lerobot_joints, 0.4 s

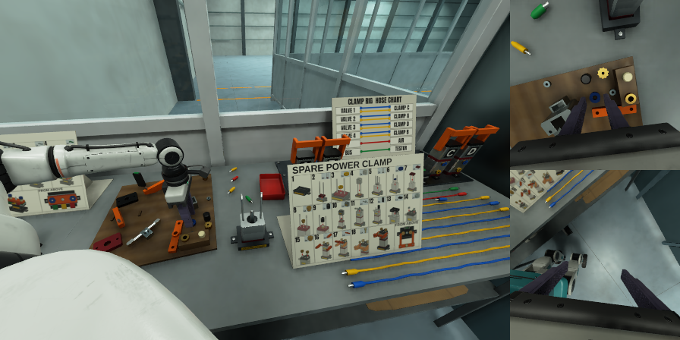R joints 142 76 -99 128 -52 114 -120, 260 -310 327, 0 0 -100, 0 -100 0, 128. L joints 116 93 -130 112 84 -78 -26, 336 471 43, 0 0 -100, -71 -70 1, 42. Torso joints 376. Base. Head 36 36. Camera 141 51 540, 65 48 -59, 59 -81 0
{"right_j1.pos": 142.5, "right_j2.pos": 75.6, "right_j3.pos": -98.7, "right_j4.pos": 128.4, "right_j5.pos": -51.7, "right_j6.pos": 113.6, "right_j7.pos": -119.9, "right_grip.pos": 100, "left_j1.pos": 115.9, "left_j2.pos": 92.9, "left_j3.pos": -129.8, "left_j4.pos": 111.5, "left_j5.pos": 83.9, "left_j6.pos": -77.7, "left_j7.pos": -25.7, "left_grip.pos": 33, "t1.pos": 375.7, "forward.pos": 0.0, "left.pos": 0.0, "turn_left.pos": 0.0, "pan.pos": 36.0, "tilt.pos": 36.1}

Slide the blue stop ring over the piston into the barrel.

{"right_j1.pos": 142.4, "right_j2.pos": 75.6, "right_j3.pos": -98.7, "right_j4.pos": 128.3, "right_j5.pos": -51.7, "right_j6.pos": 113.6, "right_j7.pos": -119.9, "right_grip.pos": 100, "left_j1.pos": 114.2, "left_j2.pos": 92.4, "left_j3.pos": -130.8, "left_j4.pos": 111.3, "left_j5.pos": 82.8, "left_j6.pos": -74.8, "left_j7.pos": -25.1, "left_grip.pos": 33, "t1.pos": 375.7, "forward.pos": 0.0, "left.pos": 0.0, "turn_left.pos": 0.0, "pan.pos": 36.1, "tilt.pos": 36.1}
